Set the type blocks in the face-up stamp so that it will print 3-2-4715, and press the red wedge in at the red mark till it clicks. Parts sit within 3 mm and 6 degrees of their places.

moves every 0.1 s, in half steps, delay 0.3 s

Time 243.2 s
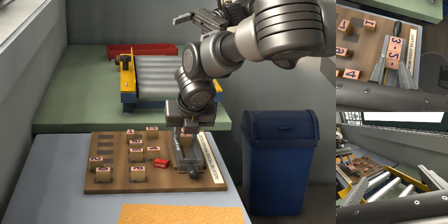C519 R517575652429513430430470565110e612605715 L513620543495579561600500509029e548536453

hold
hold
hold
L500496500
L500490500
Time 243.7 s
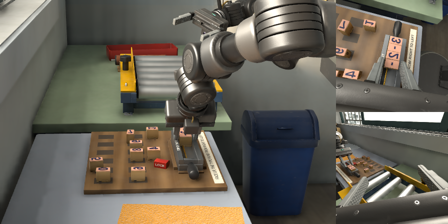C519 R517575651429513430430471565110e612605715 L513621543495579562600500509039e548536453

L500480500
L500468500
L497468496500492500485
L492478494498478499500
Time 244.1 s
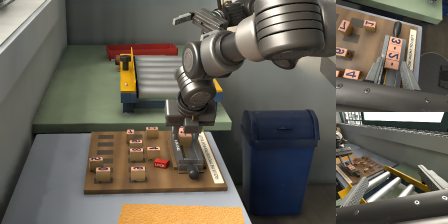C519 R517575651429513430430471565110e612605715 L513619543495579561600500509039e548535453

L483490489498458499500e510488494
L473496487498440499500
L469500482498430499500
L467500482498422499500
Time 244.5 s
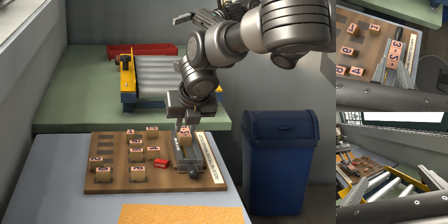C519 R517575651429513430430471565110e612605715 L511614542486579559597500522024e550532451

L465500481498420499500
L465498481498418499500e469468558
L465498481496418498500e461456581
L465500481497418496500e457452601
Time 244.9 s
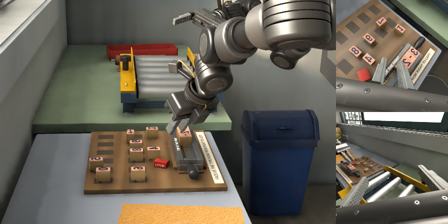C519 R517575651429513430430470565110e611605715 L505614538460580545575500567024e549531453

L465504481499420497500e457458615
L467510482499424497500
L470514483498434499500
L478520485498446499500
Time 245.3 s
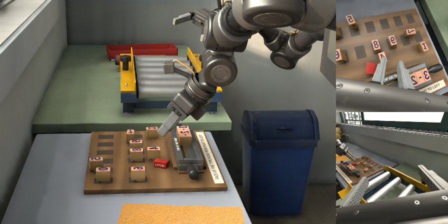C519 R517575652429513430430471565110e611605715 L498614534445581518529499596024e541523470

L487518489498464499500
L494510495
hold
hold
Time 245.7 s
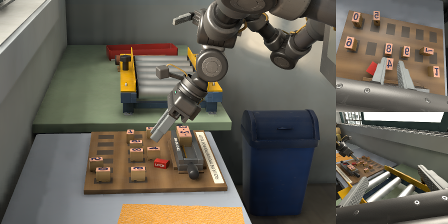C519 R517575652429513430430471565110e612605715 L493617532442582496493499600024e536522487

hold
L500514500501500498503
L500526500e492530494
L501534498500502500500e489544490
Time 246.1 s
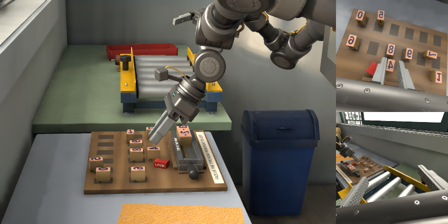C519 R517575651429513430430470565110e612605715 L493618531442582495491500600024e536522488

L500530500e491540491
L501524498
L500514500500500500500
L500506500
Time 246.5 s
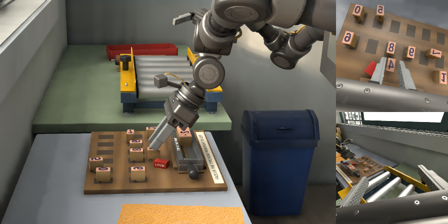C519 R517575651429513430430471565110e612605715 L493623531443582495492500600027e534528486

hold
hold
L500500500500500500487
hold
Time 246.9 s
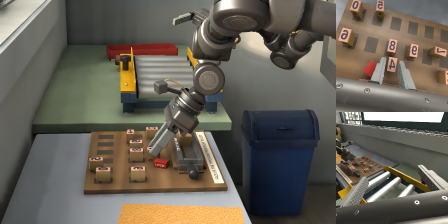C519 R517575652429513430430471565110e611605715 L493625531443582495492500600027e534530486

hold
hold
L502496501500500500491
L501488503500498500491
L505486512500494500492
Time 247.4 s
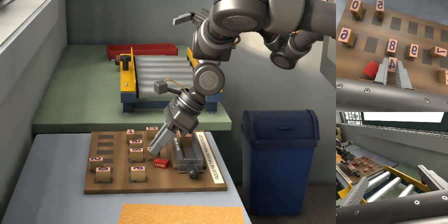C519 R517575652429513430430471565110e611605715 L493625531443582495492500600017e534530486

L511490523500490500500
L514498527500490500500
L508506520500492500500
L503512508
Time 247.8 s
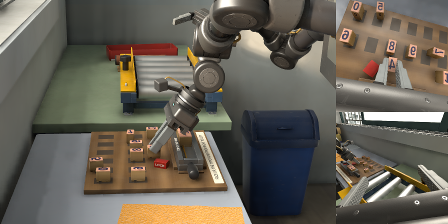C519 R517575651429513430430470565110e611605715 L494624533443582494489500599017e533529490

L500512500
L500508500
hold
hold
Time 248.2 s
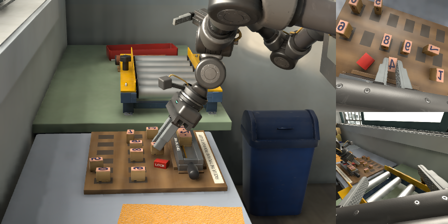C519 R517575652429513430430471565110e611605715 L495625536443582491485500599017e532530495

hold
hold
L500502500500500500510
hold
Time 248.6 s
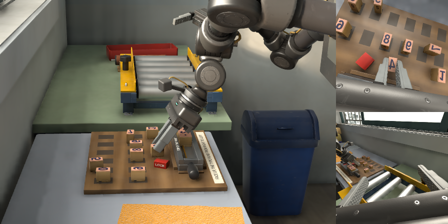C519 R517575651429513430430470565110e611605715 L495625536443582491485500599017e532530495

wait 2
L501496498
L501490498
L500480500
L500468500
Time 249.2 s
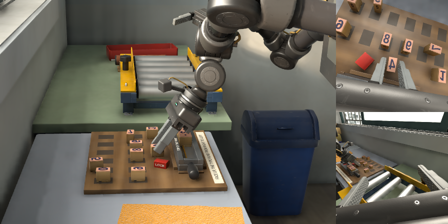C519 R517575652429513430430471565110e611605715 L495626536443582491485500599027e532530495

L500458500500508500513
L500450500500522500500
L502458501500542500500
L501474498500558500500e528496398
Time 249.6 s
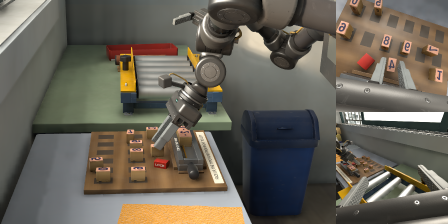C519 R517575652429513430430471565110e611605715 L495621536443582491485500599027e533526493

L501492498500570500500e534516381
L501498498502578501500
L502500501502580501500
L500500500504582502500
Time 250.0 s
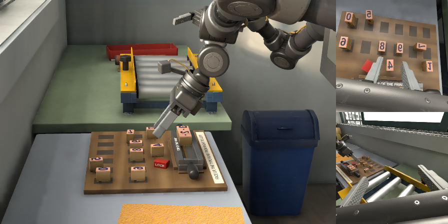C519 R517575652429513430430471565110e612605715 L495614536443582508515500599040e538524476

L499500502502582501500
L502500501502582501500
L501500503502578501500e513510478
L502500501503576499500
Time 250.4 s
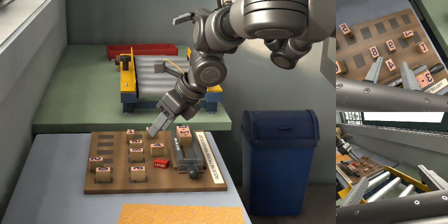C519 R517575651429513430430470565110e612605715 L496614536455582536563500577040e546532456

L500502500502566501500
L502506501502552501500
L502510501502534501500
hold
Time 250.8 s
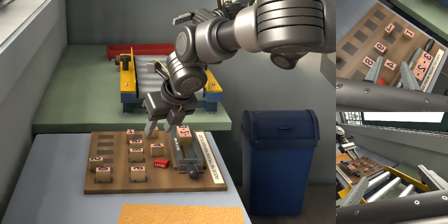C519 R517575651429513430430471565110e611605715 L496614536479581555593500536040e547534454

hold
hold
L500512500
L500524500
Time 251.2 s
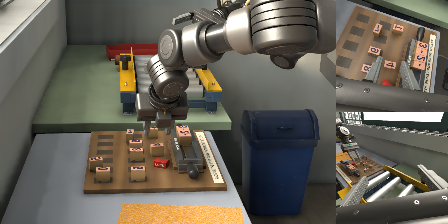C519 R517575651429513430430471565110e611605715 L496616537490580559599500516040e546535456

L500530500
L500526500
L502526501
L502526501
